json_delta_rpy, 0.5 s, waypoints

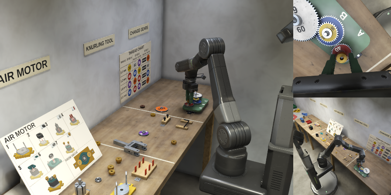R 431 -436 67, 0 0 -100, -76 65 0, 34. Base. Camera -173 1366 836, 42 -83 -37, -89 -45 1

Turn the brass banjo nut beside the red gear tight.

{"arm": {"position": {"x": 0.8, "y": 0.1, "z": 0.2}, "rotation": {"roll": 0.1, "pitch": 0.0, "yaw": 59.6}}}
